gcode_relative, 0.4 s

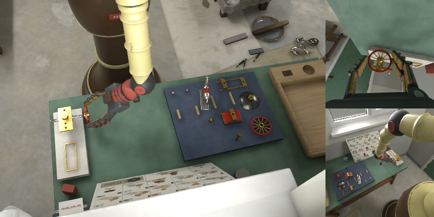R 559 -175 70, -13 -70 -70, 98 2 -21, 78. Camera 1151 -96 1126, -46 16 -88, 26 97 4

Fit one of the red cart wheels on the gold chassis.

G91 G1 X0.8 Y-5.4 Z0.4 A0.0 B0.0 C0.0 S67.1
